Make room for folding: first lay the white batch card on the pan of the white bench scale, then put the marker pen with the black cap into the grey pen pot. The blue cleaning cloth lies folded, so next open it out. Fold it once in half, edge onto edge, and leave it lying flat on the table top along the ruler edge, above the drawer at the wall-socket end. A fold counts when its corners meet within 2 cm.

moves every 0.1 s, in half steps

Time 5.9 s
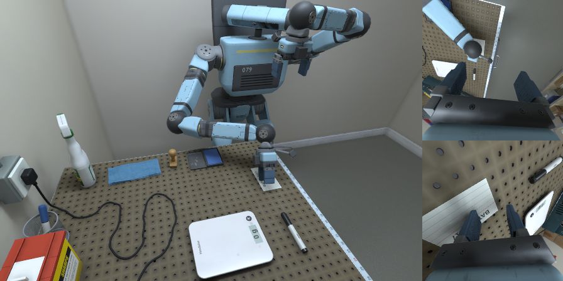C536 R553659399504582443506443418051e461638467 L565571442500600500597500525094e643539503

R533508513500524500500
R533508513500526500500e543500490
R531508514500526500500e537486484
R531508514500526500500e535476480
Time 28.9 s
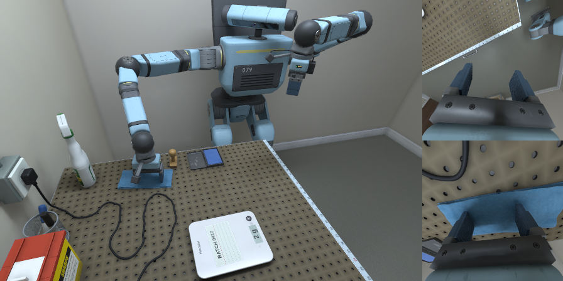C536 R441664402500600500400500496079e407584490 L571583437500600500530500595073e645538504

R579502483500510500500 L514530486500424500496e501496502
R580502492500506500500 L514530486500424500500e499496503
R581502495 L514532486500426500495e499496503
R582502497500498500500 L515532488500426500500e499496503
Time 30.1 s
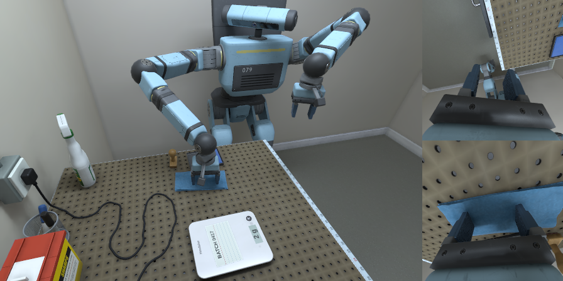C536 R495664402500600500400500491079e431581469 L580604428500600500401500513047e641536504

R580502513500492500500 L514532486500424500495
R580502513500492500500 L514532486500424500500
R580502515500492500500 L515532488500426500496e502512493
R578502516500492500500 L515532488500426500500e509520490
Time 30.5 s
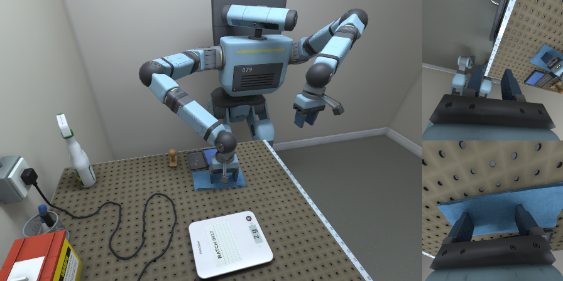C536 R513664405500600500401500485079e441581464 L583611425500600500410500456038e640538503

R581502517500492500500 L516532486500426500495e510524488
R579502518500494500500 L514530486500426500500e514528486
R579502518500494500500 L514530486500424500496e511524489
R579502518500494500500 L514532486499424498500e511526489
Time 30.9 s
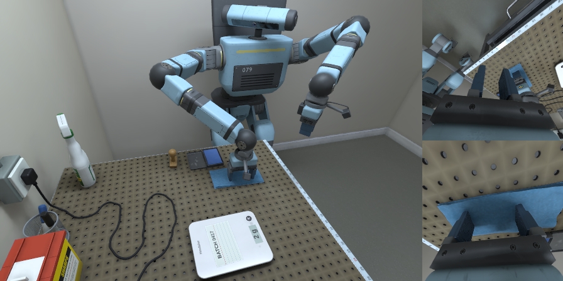C536 R531664409500600500402500480079e452580459 L587618422500600500449500414029e642543501

R576502516500494500500 L512532487500426500496e507522491
R569502515500494500500 L514532486500426500500e509526490
R559502514500494500500 L515530488500428500497e507524491
R547502510 L511526489500440500500e500514496
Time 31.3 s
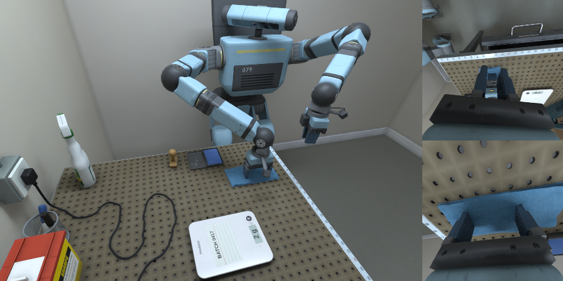C536 R546664413500600500403500476079e463581455 L590625420500600500504500400022e644549498

R533502507500498500500 L508518493500454500500
R516502503 L505510496500474500500
hold
R500502500
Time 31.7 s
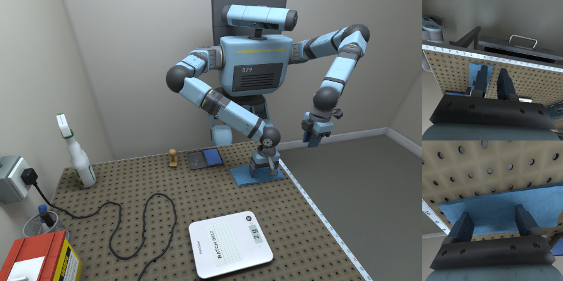C536 R551664414500600500403500475079e467581454 L591628419500600500526500403022e644550498

hold
R497498499500500500497 L497502499
R495476498500506500500 L487510494
R492456495500516500490e489470506 L476520492
R482460485500538500491e488470507 L466528489
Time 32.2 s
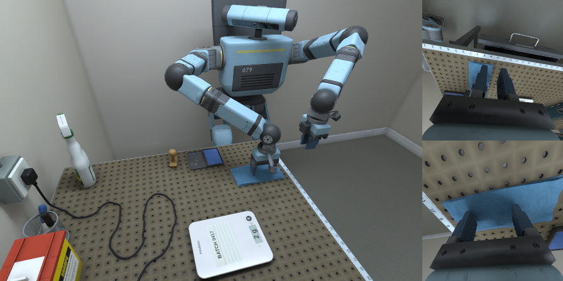C536 R550659414500600500402500481069e466578455 L588630418500600500525500403022e641552497

R473478478500560500488 L463534486
R469494475500568500500 L458538484
R469502473500570500490 L455542483e469552480
R469502475500572500500 L456542484e471558481
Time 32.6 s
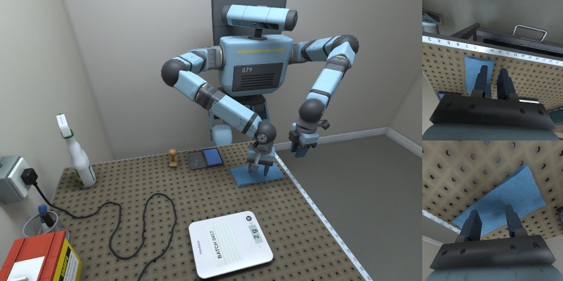C536 R544657409500600500405500530047e463576456 L579638414500600500525500403022e633561492

R470502477500570500490 L458546484e467558485
R470502477500570500500 L461546482e465560485
R468502476500570500490 L464548484e470564488
R469504475500570500500 L471548485e469556492
